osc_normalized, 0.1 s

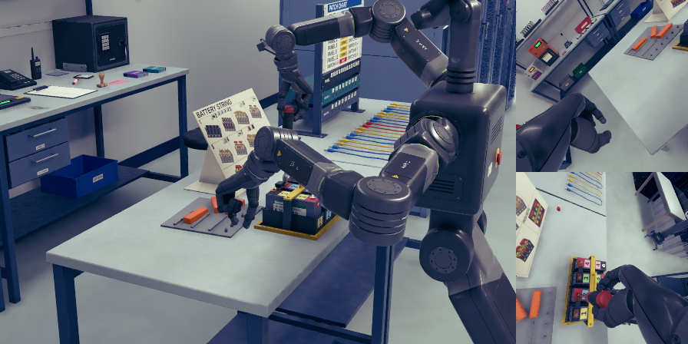R 492 -161 308, 15 27 -95, -48 -82 -31, 27, tips 15 27 124, 24 69 125, 6 69 125, -11 43 56, -22 42 51. L 366 371 201, 0 0 -100, -99 17 0, 6, tips 16 -32 124, 16 -62 126, 6 -43 74, -10 -40 66, -22 -39 59. Base. Camera -306 1658 792, 42 -85 -31, -90 -44 0

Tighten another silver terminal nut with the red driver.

[0.007, 0.002, 0.001, 0.005, -0.010, 0.320, 0.41, 0.000, 0.000, 0.000, 0.000, 0.000, 0.000, 0.000, 0.000, 0.000, 0.000, 0.000, 0.000, 0.000, 0.000, 0.000, 0.000, 0.000, 0.000, 0.000, 0.000, 0.000, 0.87, 0.000, 0.000, 0.000, 0.000, 0.000, 0.000, 0.000, 0.000, 0.000, 0.000, 0.000, 0.000, 0.000, 0.000, 0.000, 0.000, 0.000, 0.000]
